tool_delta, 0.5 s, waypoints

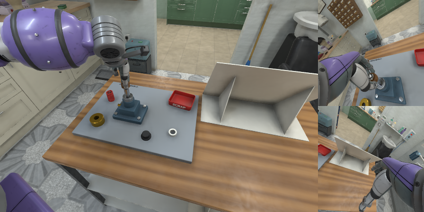R 349 129 104, 0 100 0, 52 0 86, 96, tips 15 -12 123, 21 106 124, 4 106 125, -13 107 122. L -123 320 444, 0 100 0, 22 0 -97, 25, tips 15 -25 124, 24 -65 125, 6 -66 125, -10 -41 59. Base. Head 31 45. Camera 1310, 0 71 71, 100 0 0

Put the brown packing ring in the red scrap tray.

R500500500 L540496442500500529485t501492498i499504499m500504499r500499498 B500500500
